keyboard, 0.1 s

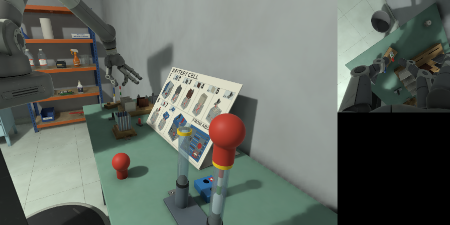R -297 263 1152, 11 98 16, 98 -9 -16, 23, tips 0 -24 176, 30 125 157, 0 23 178, -30 122 159. Base. Camera 400, 0 37 93, 100 -1 0

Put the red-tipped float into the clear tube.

> a1 f5
